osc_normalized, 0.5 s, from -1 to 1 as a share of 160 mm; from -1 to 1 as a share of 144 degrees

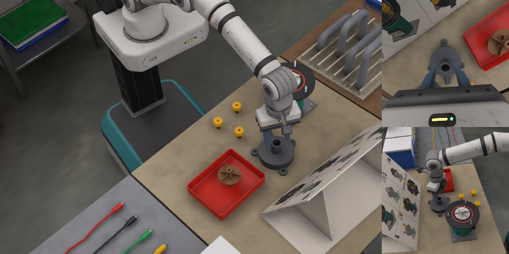R 768 39 85, 0 0 -100, -32 -95 0, 48. Camera 1514 -575 1368, -56 27 -78, 53 84 -9

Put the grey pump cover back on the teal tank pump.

[-0.006, 0.000, -0.213, 0.000, 0.000, 0.000, 0.13]
